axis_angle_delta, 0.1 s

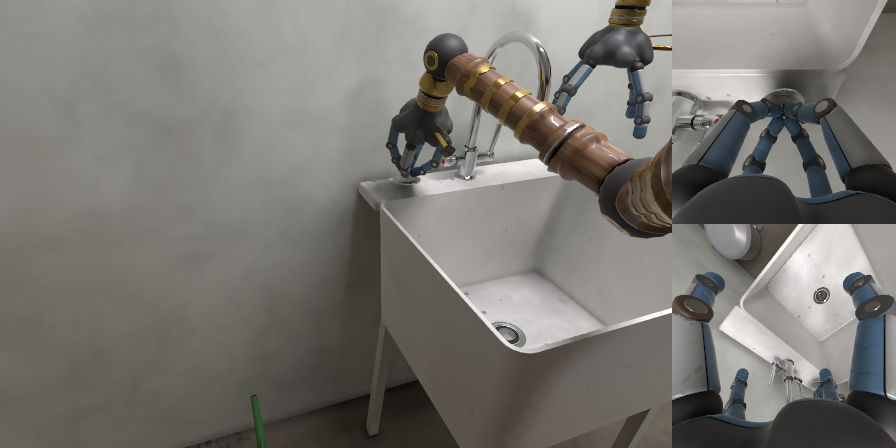R 681 -334 502, 0 0 -100, 0 100 0, 195, tips 0 -110 179, 109 0 179, 0 109 179, -109 0 179. L 823 33 366, 35 0 -94, -66 71 -25, 8, tips 0 15 178, 15 -2 179, -1 -13 177, -13 0 177. Camera -3 502 762, 81 -28 -51, -32 -95 1

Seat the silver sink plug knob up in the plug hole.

right position: 0.0 0.0 0.0; rotation: -0.48 -0.87 -0.10 0.1
left position: -4.6 -1.2 0.9; rotation: 0.30 0.94 0.15 0.3; gripper: 0.0; thumb: 0.0 -1.0 -0.6; index: -1.7 0.2 -1.0; middle: 0.2 1.4 -0.9; ring: 1.6 0.0 -0.9
